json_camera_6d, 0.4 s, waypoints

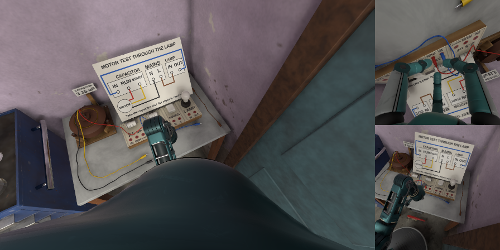R -132 34 801, -36 -4 93, -80 -51 -32, 28, tips 0 -23 152, 19 11 152, -19 11 152. Camera 818, 0 -49 -87
{"arm": {"position": [-0.132, 0.034, 0.801], "rotation": [-0.491, 0.858, -0.152, -0.796, -0.512, -0.324], "gripper": 0.028, "thumb": [0.000, -0.023, 0.152], "index": [0.019, 0.011, 0.152], "middle": [-0.019, 0.011, 0.152]}}

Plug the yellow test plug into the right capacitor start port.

{"arm": {"position": [-0.161, 0.067, 0.812], "rotation": [-0.014, 0.993, -0.118, -0.996, -0.025, -0.088], "gripper": 0.028, "thumb": [0.000, -0.023, 0.152], "index": [0.019, 0.010, 0.152], "middle": [-0.019, 0.010, 0.152]}}
